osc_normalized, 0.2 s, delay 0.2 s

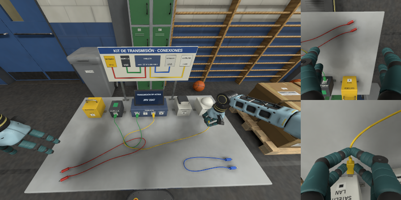R 493 -385 78, -1 1 -100, 18 98 0, 0, tips 18 -4 130, 19 5 130, -19 12 131, -19 -14 131. L 285 428 254, 0 0 -100, 0 100 0, 112, tips 19 66 131, 19 -66 131, -19 -66 131, -19 66 131. Base. Camera 134 -1 640, 71 -1 -70, -1 -100 0

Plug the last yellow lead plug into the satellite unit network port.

[0.103, -0.024, -0.051, 0.001, 0.003, 0.016, 1.00, 0.000, 0.000, 0.000, 0.000, 0.000, 0.000, 0.000, 0.000, 0.000, 0.000, 0.000, 0.000, 0.000, 0.000, 0.000, 0.000, 0.000, 0.000, -1.00, 0.000, 0.000, 0.000, 0.000, 0.000, 0.000, 0.000, 0.000, 0.000, 0.000, 0.000, 0.000, 0.000, 0.000, 0.000]
